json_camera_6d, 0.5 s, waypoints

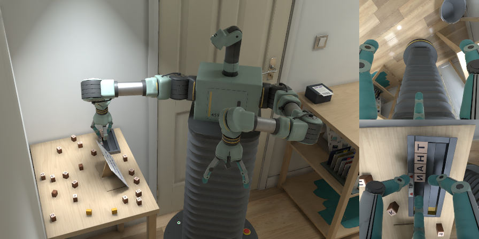R -394 75 2199, -7 76 65, 98 16 -8, 41, tips 0 -27 148, 23 13 147, -27 15 147. L 166 196 1513, -4 83 56, -93 18 -33, 142, tips 0 82 147, 71 -41 147, -71 -41 147. Base. Camera 1361, 4 -83 -56
{"right": {"position": [-0.394, 0.075, 2.199], "rotation": [0.166, -0.630, 0.759, 0.984, 0.160, -0.082], "gripper": 0.041, "thumb": [0.000, -0.027, 0.148], "index": [0.023, 0.013, 0.147], "middle": [-0.027, 0.015, 0.147]}, "left": {"position": [0.166, 0.196, 1.513], "rotation": [0.372, 0.534, -0.759, -0.928, 0.181, -0.327], "gripper": 0.142, "thumb": [0.000, 0.082, 0.147], "index": [0.071, -0.041, 0.147], "middle": [-0.071, -0.041, 0.147]}, "base": [0.000, 0.000, 0.000]}

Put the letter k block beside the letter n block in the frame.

{"right": {"position": [-0.421, 0.125, 2.120], "rotation": [0.152, -0.549, 0.822, 0.988, 0.116, -0.106], "gripper": 0.038, "thumb": [0.000, -0.027, 0.147], "index": [0.023, 0.014, 0.146], "middle": [-0.023, 0.013, 0.147]}, "left": {"position": [0.166, 0.197, 1.513], "rotation": [0.372, 0.535, -0.759, -0.927, 0.181, -0.327], "gripper": 0.142, "thumb": [0.000, 0.082, 0.147], "index": [0.071, -0.041, 0.147], "middle": [-0.071, -0.041, 0.147]}, "base": [0.000, 0.000, 0.000]}
